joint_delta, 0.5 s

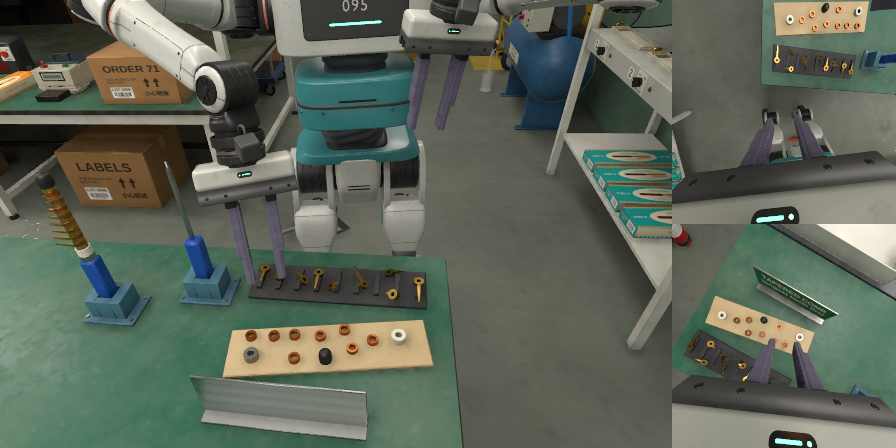R joints 111 31 -120 89 -83 59 43, 584 -157 162, 29 7 -95, 22 -98 0, 33. L joints 102 39 -79 114 -68 97 -96, 360 108 279, -7 -13 -99, 9 -99 13, 38. Torso joints 363. Base. Camera 1028 -31 590, -79 -3 -62, 1 100 -6

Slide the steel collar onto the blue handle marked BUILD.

R497455464496440506777500 L376470453364427358437490 T499 B500500500
